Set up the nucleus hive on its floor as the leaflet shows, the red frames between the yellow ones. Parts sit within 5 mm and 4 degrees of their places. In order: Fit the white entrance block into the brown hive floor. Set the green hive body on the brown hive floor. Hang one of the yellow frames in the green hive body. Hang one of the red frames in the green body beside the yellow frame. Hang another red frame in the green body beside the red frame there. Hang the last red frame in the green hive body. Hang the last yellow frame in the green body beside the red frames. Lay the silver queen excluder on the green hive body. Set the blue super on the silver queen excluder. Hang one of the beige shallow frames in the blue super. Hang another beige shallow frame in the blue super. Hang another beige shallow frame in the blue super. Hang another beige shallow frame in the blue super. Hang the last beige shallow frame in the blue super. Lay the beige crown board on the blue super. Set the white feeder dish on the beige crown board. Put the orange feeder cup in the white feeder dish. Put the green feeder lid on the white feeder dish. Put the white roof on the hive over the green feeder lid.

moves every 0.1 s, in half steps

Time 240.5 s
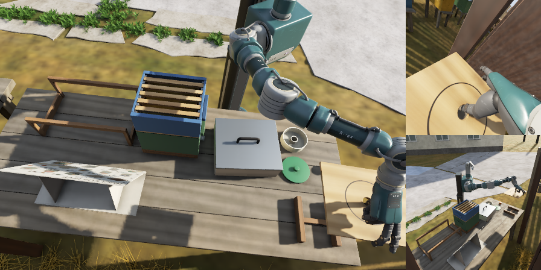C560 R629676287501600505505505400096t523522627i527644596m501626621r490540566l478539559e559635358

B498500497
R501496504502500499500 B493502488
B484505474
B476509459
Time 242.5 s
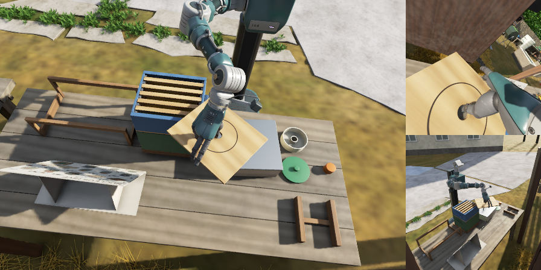C560 R514676343504600504446505416096t523522627i527644596m501626621r490540566l478539559e499635442

hold
hold
R502496506
hold
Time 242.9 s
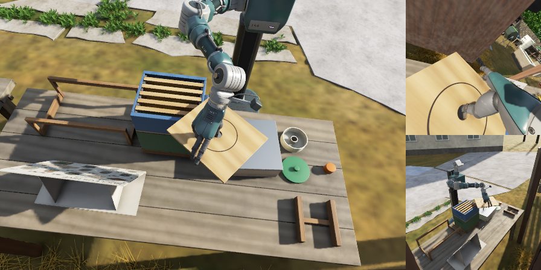C560 R514675344504600503446505416096t523522627i527644596m501626621r490540566l478539559e499635443

hold
hold
hold
R485496523500492500500
R466494547500482500500
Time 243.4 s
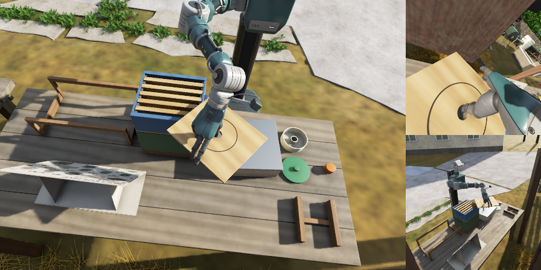C560 R514676345504600504448505415096t523522627i527644596m501626621r490540566l478539559e497635444

R440492571502472499500
R431492586502464499500
R426494593502460499500
R426492593502458499500e408516593
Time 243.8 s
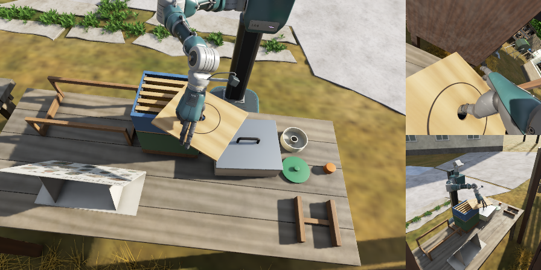C560 R500675361503600504468505405096t523522627i527644596m501626621r490540566l478539559e475637460

R426492593502460499500
R426492593503460500500
R425494591503460500500
R430498585504462499500
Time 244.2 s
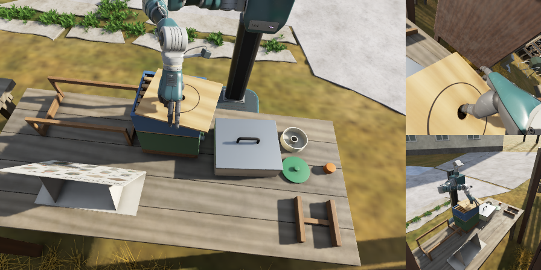C560 R484674379501600505497505400096t523522627i527644596m501626621r490540566l478539559e460641479

R452514564503472497500
R474528537502484499500
R492524515
R499510506
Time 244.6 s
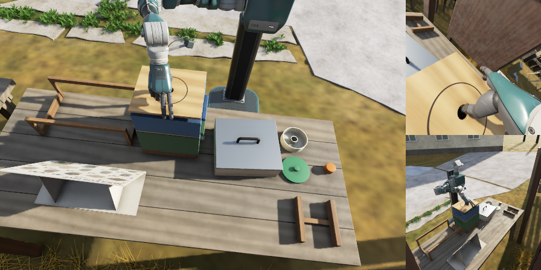C560 R476678388501600506510506401096t523522627i527644596m501626621r490540566l478539559e455646488

hold
R503496503
hold
hold
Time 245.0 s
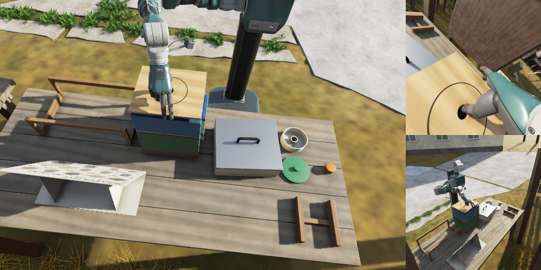C560 R476678388501600506510506401096t523522627i527644596m501626621r490540566l478539559e455646488

hold
hold
R504508502501500502500
R504518502503498503500
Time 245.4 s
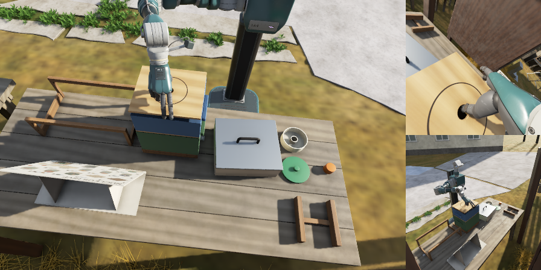C560 R476679388501600506510506401096t523522627i527644596m501626621r490540566l478539559e455646488

R504524502
R501518502
hold
R501500502
